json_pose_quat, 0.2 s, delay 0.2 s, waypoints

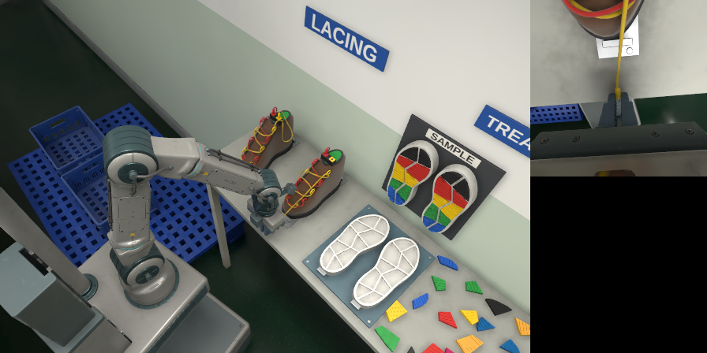R 364 -202 21, 0 0 -100, -22 -98 0, 7. Camera -97 -545 1034, 49 36 -79, 59 -80 0
{"arm": {"position": [0.364, -0.202, 0.021], "rotation": [0.001, -0.994, 0.109, 0.001], "gripper": 0.007}}

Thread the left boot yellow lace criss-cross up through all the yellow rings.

{"arm": {"position": [0.373, -0.204, 0.018], "rotation": [-0.001, -0.994, 0.110, -0.001], "gripper": 0.000}}
